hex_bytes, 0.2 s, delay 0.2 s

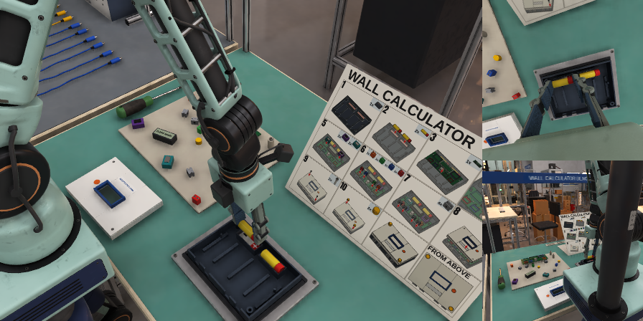R 13 712 503, 10 99 9, 65 0 -76, 49. Base. Camera 790, 0 73 68, 100 0 0

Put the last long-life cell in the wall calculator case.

7FF801806800800800B80800800800
